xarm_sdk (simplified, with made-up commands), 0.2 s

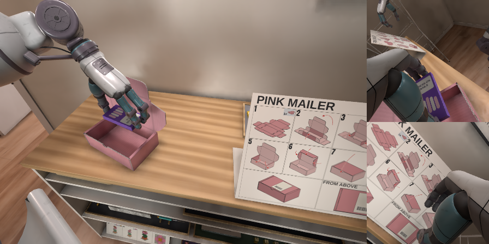R 607 -180 206, 22 -9 -97, 81 57 13, 51, tips 21 22 153, 30 94 154, 6 94 155. L 414 438 179, 8 1 -100, -17 99 0, 104, tips 21 3 153, 30 -122 155, 5 -122 154. Base. Head 38 42. Camera 210 51 510, 59 46 -67, 61 -79 0
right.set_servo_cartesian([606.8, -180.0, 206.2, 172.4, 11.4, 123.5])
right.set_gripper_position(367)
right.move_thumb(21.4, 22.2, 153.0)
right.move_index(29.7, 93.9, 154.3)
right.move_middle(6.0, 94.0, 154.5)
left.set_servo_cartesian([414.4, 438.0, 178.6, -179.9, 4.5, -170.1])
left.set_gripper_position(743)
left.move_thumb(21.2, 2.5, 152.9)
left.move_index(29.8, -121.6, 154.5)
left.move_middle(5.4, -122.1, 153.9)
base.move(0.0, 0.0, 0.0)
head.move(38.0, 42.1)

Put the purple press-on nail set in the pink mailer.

right.set_servo_cartesian([607.2, -179.8, 206.1, 172.4, 11.4, 123.5])
right.set_gripper_position(370)
right.move_thumb(21.5, 21.8, 153.1)
right.move_index(29.6, 94.1, 154.4)
right.move_middle(6.0, 94.1, 154.8)
left.set_servo_cartesian([425.5, 480.0, 139.9, -180.6, 4.7, -172.0])
left.set_gripper_position(639)
left.move_thumb(21.4, -9.5, 154.0)
left.move_index(29.1, -113.1, 156.4)
left.move_middle(5.5, -117.8, 154.3)
base.move(-0.1, 0.1, 0.0)
